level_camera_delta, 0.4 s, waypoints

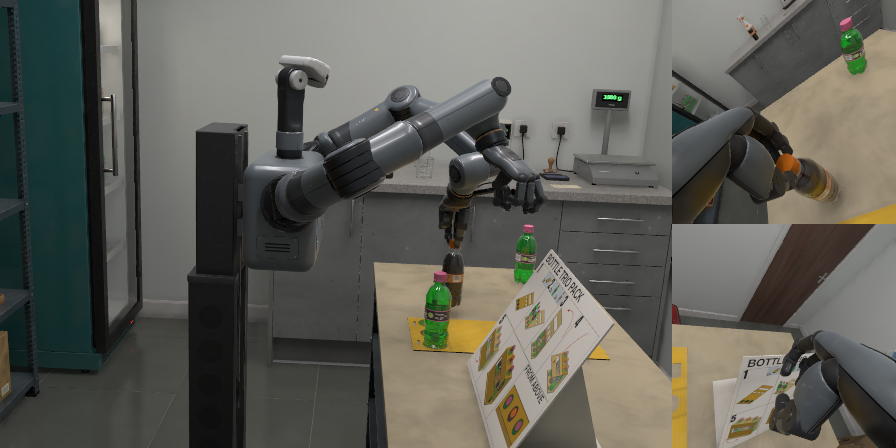R 374 324 1490, 0 100 0, 69 0 -72, 12, tips 17 27 107, 26 66 109, 6 44 75, -13 40 67. L 317 473 1827, 0 100 0, 11 0 -99, 19, tips 16 -30 123, 25 -65 124, 6 -64 124, -14 -42 56. Base. Camera 663, 1 24 97, 100 -4 0

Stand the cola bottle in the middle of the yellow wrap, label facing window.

R500500500500500500501t500500500i500500500m500500500r500500500 L492500482500465500485t506470488i499518494m500515494r500500500 B500500500
